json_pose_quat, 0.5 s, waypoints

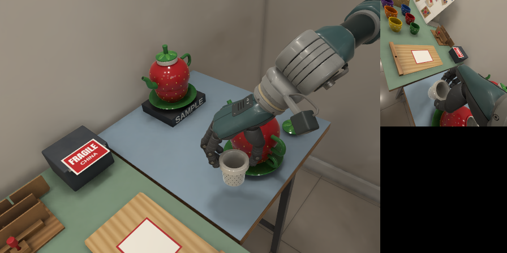R 407 78 133, 1 0 -100, 68 74 1, 52, tips 15 13 124, 21 80 125, 4 79 126, -13 74 121, -27 76 109. Base. Camera 135 336 556, 63 -40 -66, -60 -80 -9
{"arm": {"position": [0.407, 0.078, 0.133], "rotation": [0.002, 0.363, 0.932, 0.002], "gripper": 0.052, "thumb": [0.015, 0.013, 0.124], "index": [0.021, 0.080, 0.125], "middle": [0.004, 0.079, 0.126], "ring": [-0.013, 0.074, 0.121], "little": [-0.027, 0.076, 0.109]}, "base": [0.000, 0.000, 0.000]}

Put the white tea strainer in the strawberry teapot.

{"arm": {"position": [0.445, 0.012, 0.203], "rotation": [-0.001, 0.363, 0.932, -0.001], "gripper": 0.037, "thumb": [0.015, 0.027, 0.123], "index": [0.021, 0.072, 0.124], "middle": [0.004, 0.072, 0.124], "ring": [-0.013, 0.073, 0.121]}, "base": [-0.001, 0.001, 0.000]}
